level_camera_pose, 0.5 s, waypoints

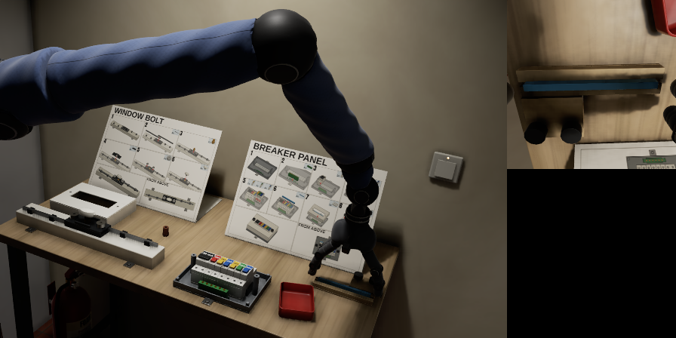R 315 781 1143, 3 100 7, -88 -1 47, 152, tips 0 -88 176, 15 87 178, -15 87 178. Base. Camera 829, 4 40 92, 100 -9 0
R579695536503600507412499547152t500500500i500500500m500500500 B500500500

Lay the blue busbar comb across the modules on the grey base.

R579698536503600507412500547152m500499500
